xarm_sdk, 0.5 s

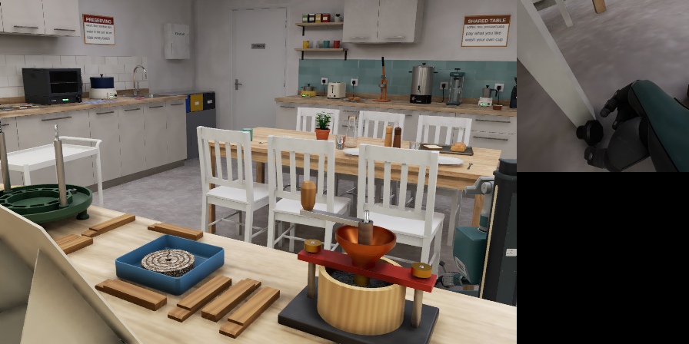R 686 -96 33, 70 37 -61, 45 -89 -1, 30, tips 15 16 125, 15 77 125, 6 44 74, -10 40 66, -21 39 60. Base. Camera -1865 1095 1357, 97 -3 -24, -2 -100 1
arm.set_servo_cartesian([685.7, -96.0, 33.3, -178.7, -52.5, 25.9])
arm.set_gripper_position(262)
arm.move_thumb(15.4, 15.8, 124.7)
arm.move_index(15.4, 77.1, 125.4)
arm.move_middle(6.1, 43.6, 74.3)
arm.move_ring(-9.9, 40.3, 66.1)
arm.move_little(-21.0, 39.4, 59.5)
base.move(0.0, 0.0, 0.0)

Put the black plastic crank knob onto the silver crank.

arm.set_servo_cartesian([696.1, -90.4, 24.0, -178.6, -52.4, 25.3])
arm.set_gripper_position(261)
arm.move_thumb(15.3, 15.5, 124.4)
arm.move_index(15.4, 77.4, 125.5)
arm.move_middle(6.1, 43.6, 75.0)
arm.move_ring(-10.0, 40.4, 66.1)
arm.move_little(-21.5, 39.5, 59.6)
